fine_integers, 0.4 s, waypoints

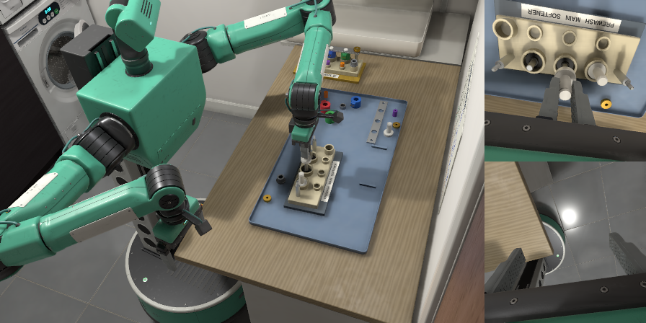R 440 -372 246, 0 0 -100, 0 -100 0, 110. L 516 113 131, 0 0 -100, 14 -99 0, 15. Base. Camera 956 -795 1161, -42 56 -72, 86 49 -12
44010,-37207,24570,-31403,-12,31,11000,51603,11345,13065,-31309,-2143,58,1490,0,0,0

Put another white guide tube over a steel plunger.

44006,-37252,24555,-31410,-11,15,11000,51686,11314,12747,-31303,-2154,39,0,0,13,1
